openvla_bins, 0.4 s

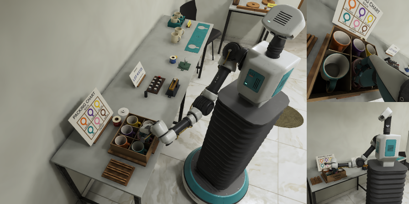R -44 227 1353, 4 69 72, -68 -51 52, 0, tips 17 36 126, 24 51 121, 4 51 118, -10 40 66, -21 39 60. Base. Camera 1227, 1 -68 -73

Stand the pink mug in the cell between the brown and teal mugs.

128 131 132 126 128 128 30 129 107 134 131 141 133 127 141 135 128 128 128 128 128 128 128 128 128
